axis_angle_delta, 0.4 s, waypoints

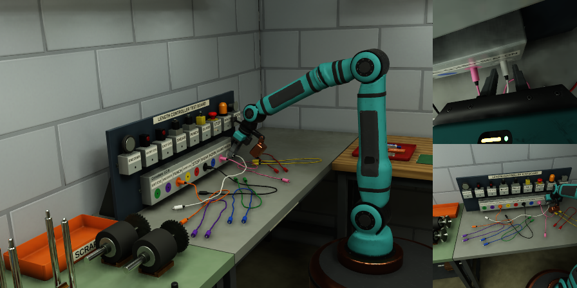R 694 91 66, 49 15 -86, 20 -98 -5, 32. Camera -695 1761 668, 64 -72 -25, -75 -65 -5

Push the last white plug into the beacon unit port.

position: -3.9 4.0 2.8; rotation: -0.08 0.05 1.00 7.0
